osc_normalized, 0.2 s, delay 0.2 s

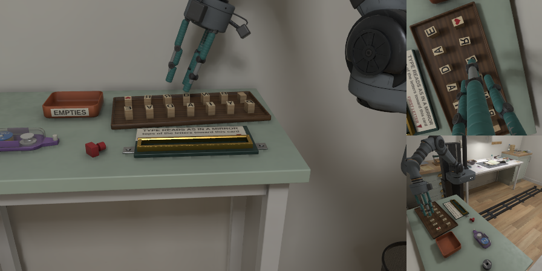R 463 -463 65, 37 0 -93, 43 -89 17, 41. Camera 516 408 342, -11 -89 -43, -99 11 2

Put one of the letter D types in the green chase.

[0.003, -0.002, -0.004, 0.000, 0.000, 0.000, 0.36]
